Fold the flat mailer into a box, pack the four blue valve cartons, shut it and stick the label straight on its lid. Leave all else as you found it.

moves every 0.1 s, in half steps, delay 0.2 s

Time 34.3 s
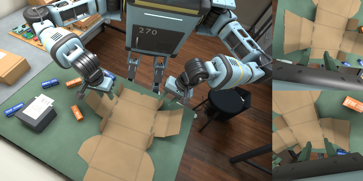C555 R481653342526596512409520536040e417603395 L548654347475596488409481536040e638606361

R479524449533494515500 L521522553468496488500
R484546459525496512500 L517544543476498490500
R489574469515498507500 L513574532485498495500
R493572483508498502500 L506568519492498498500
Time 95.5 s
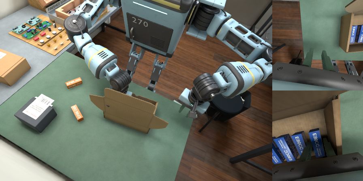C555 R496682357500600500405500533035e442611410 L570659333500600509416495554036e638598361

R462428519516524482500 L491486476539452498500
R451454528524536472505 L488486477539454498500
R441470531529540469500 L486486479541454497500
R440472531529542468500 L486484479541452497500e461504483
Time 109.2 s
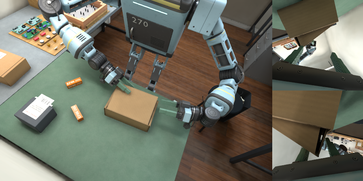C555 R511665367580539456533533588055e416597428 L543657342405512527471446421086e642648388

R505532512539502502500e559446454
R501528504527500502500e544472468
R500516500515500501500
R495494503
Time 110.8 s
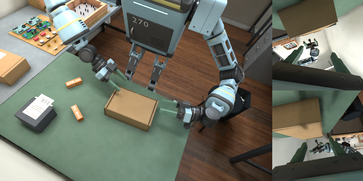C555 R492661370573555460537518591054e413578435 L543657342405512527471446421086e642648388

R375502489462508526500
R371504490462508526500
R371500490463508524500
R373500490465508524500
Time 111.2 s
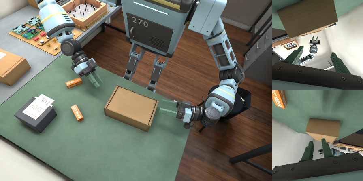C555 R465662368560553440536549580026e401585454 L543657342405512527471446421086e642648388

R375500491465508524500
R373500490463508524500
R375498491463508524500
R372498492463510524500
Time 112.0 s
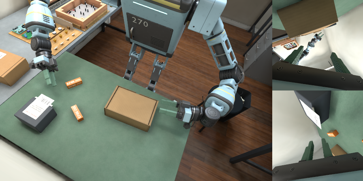C555 R411662364536530412518591538026e395602476 L543657342405512527471446421086e642648388

hold
hold
hold
hold
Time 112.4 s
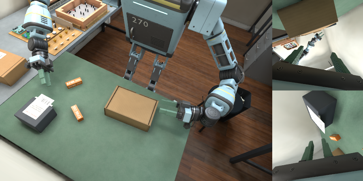C555 R410661363535529411518591536026e395603477 L543657342405512527471446421086e642648388

R503500499
hold
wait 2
R490542484
R483576469
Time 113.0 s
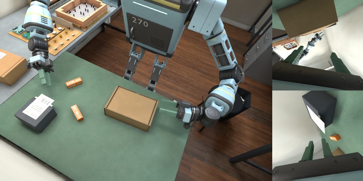C555 R411661363535529411518591537026e395603476 L543657342405512527471446421086e642648388

R481566460500500500500
R481528462499500502494
R488500477
R496486492500502500476
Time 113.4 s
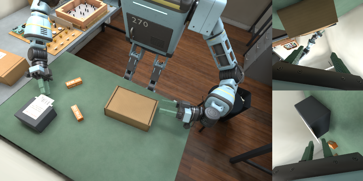C555 R407673356535529411518592536024e398610465 L543657342405512527471447421086e642648388

R498484499
R500490500
hold
R501498503
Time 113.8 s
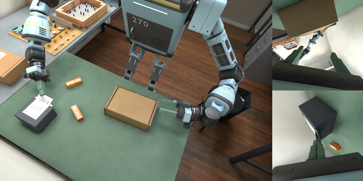C555 R406670354535528411518592536000e398609465 L543657342405512527471446421086e642648388

R499482502
R500466500
R498450499
R499438497
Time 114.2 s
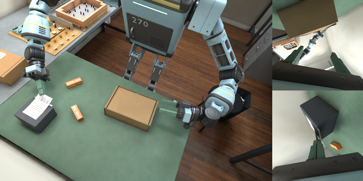C555 R406667355535529411518592536000e397606466 L543657342405512527471446421086e642648388

R497432495
R497436495
R499462497
R500488500
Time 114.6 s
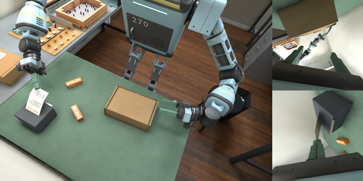C555 R406653354535529411518592536000e396598469 L543657342405512527471446421086e642648388

hold
hold
R552502502500498500500 L481498494506498477460
R606504505 L463496490511498453460
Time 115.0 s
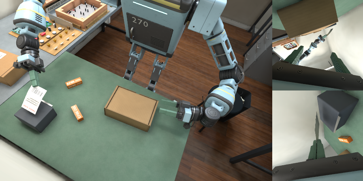C555 R406651354535529411518591536000e396597469 L543657342405512527471446421086e642648388

R628504506500496500500 L458492488513498445460
R624504507 L459494489515498448460
R609502506500496500500 L466494489513498454460
R592504507 L471494493511498459460
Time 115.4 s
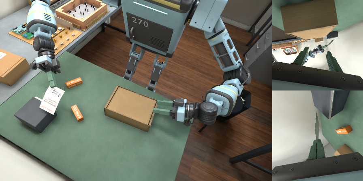C555 R430652355536529411517591537000e396605473 L535656339414542529456468416043e639638375

R589500506 L473494493510498461472
R599502505498496499500 L469494492510498457500
R606500505 L467492491510498455500
R616500504e547600484 L477494494508498469500
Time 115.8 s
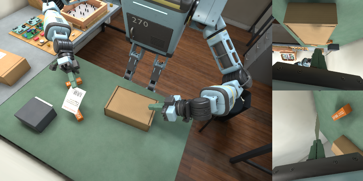C555 R451653357538529412516591537000e400624475 L528654338430564532451490413000e628632364

R624502507500498500500e568616480 L492498498504498487500
R626502507500496500500e581614476 L502500501
R626502507e593608473
R624502507498498499500e602596470
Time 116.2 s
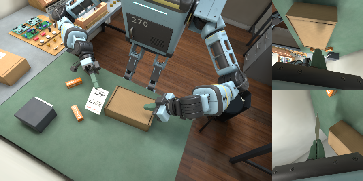C555 R477654358540529413515591538000e414647471 L526654337440572534452501413000e621630360

R624506507500496500500e614590474
R617512509500496500500e624582486
R606524509e657586515
R569536508500498500500e641566537
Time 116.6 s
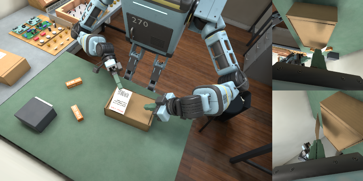C555 R503655360542529414515591538000e438667466 L526654337439572534452500412000e621630360

R532546506e585534542
R511552506e534514536
R503552505e512508529
R503536505e503504518
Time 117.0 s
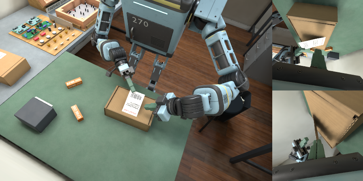C555 R513666362543529414514591538000e459676474 L526653337439572534452500412000e621630360

hold
hold
hold
L459528516497500495500
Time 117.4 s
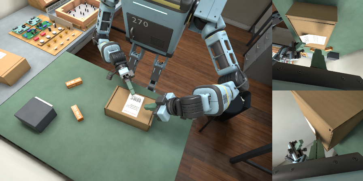C555 R513669362543529414514591538000e459677476 L526653337439572534452500412000e621630360

L421556529494500492500
L416574532494500492500
R498500499 L438576522496500494500
L468564515e472518503
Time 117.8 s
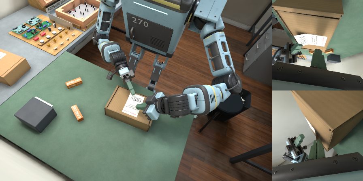C555 R513669362543529414514591538000e459677476 L513663341443575532452500412000e612634359

L490540505e492508504
L501516498e499504502
hold
hold
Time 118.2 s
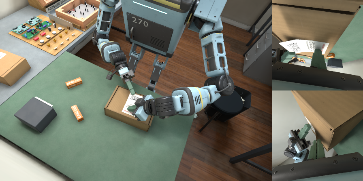C555 R513669362543529414514591538000e459677476 L509671343443576531451499413000e608637360

hold
R500496500500500500510
R498492506e516504509
R483478532e510504535
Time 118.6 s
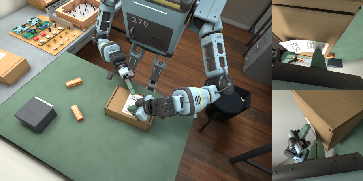C555 R513669362543529414514591538007e459677476 L509671343443576532451500413000e608637360

R468462561e487500555 L502510501
R461444576e467494557 L500492500
R464438572 L503474505499500496500
R478458543 L515472532
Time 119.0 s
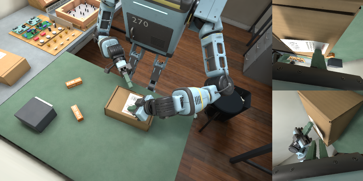C555 R508661374543529414514591538010e457677486 L509671343443576531452500413000e608637359

R493486515 L527492559500500500500
R500498500 L521522547
L507538517
L499530502
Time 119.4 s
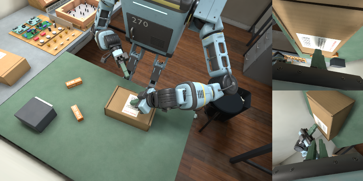C555 R505656379543529414514591538010e454676489 L512669351444577531452500412000e614637361

L498510499
L500492500
L503472505
L512470533
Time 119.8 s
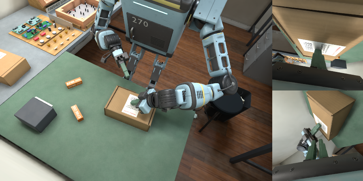C555 R505656379543529414514591538010e454676489 L512671352444576531452500413000e614638362

L523492558
L519522546
L507540517
L501532503
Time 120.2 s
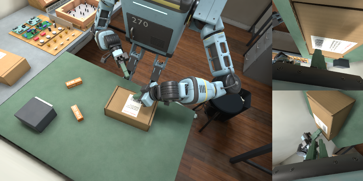C555 R505656379543529414514591538010e454676489 L516670360444577531452500412000e619638364

L500514500
hold
hold
hold
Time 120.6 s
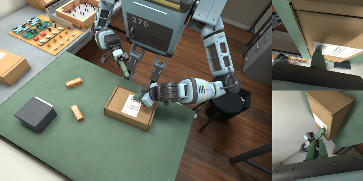C555 R505656379543529414514591538010e454676489 L516672360443576531452499413000e620639365

hold
hold
R499498497
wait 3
R498476499500500500540 L500484500
R498456499500500500540 L506456496501500498540e504476487
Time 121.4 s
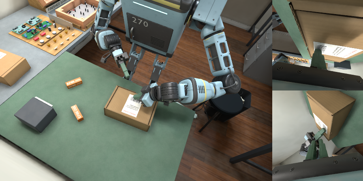C555 R505656379543529414514591538010e454676489 L516672360443576531452499413000e620639365

R501466498500500500540 L535436478504500508540
R502490501500500500527 L570438460508500513540
R502500501 L586442450511500518540
L588440449512500521534
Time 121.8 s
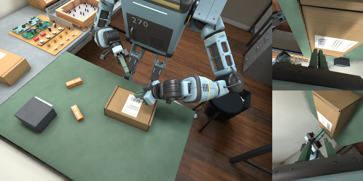C555 R504649379543529414514591538054e454676485 L521663357441574533452500412019e627633365

L586442448511500518500
L579446452509500518500
L549466472507500511500
hold
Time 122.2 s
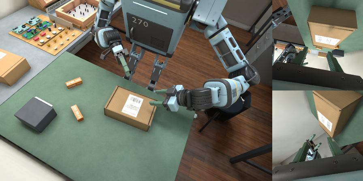C555 R504649379543529414514592538059e454676485 L540650347431562538452500412060e641626370

hold
L497502501
hold
hold
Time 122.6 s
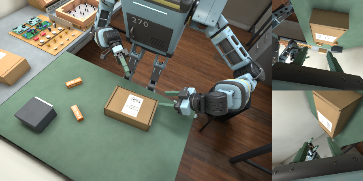C555 R504649379543529414514591538059e454676485 L544647345429559539452500412060e642626370

R502500501 L500502500
hold
hold
hold
